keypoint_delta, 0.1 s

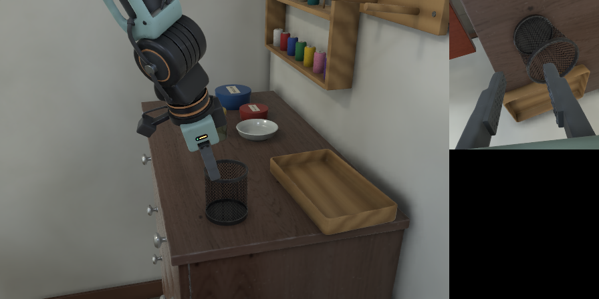R -27 357 675, 21 94 28, -26 -23 94, 40. Camera 487, -1 43 90, 100 1 0

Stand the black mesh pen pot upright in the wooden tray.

R498503522527492476508513472
